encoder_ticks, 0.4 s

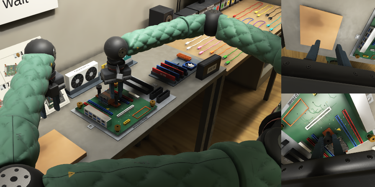R joints 88 27 -88 103 -92 91 -76, 740 27 79, 0 0 -100, 47 88 1, 22. L joints 105 57 -100 106 -82 90 -136, 758 336 175, 0 -1 -100, -6 -100 1, 42. Torso joints 635. Camera 50 830 823, 48 -67 -57, -80 -60 3
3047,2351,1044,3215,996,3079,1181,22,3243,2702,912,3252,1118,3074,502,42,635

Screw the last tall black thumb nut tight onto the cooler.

3053,2352,1044,3214,1007,3081,1737,0,3246,2701,914,3251,1121,3079,502,42,629
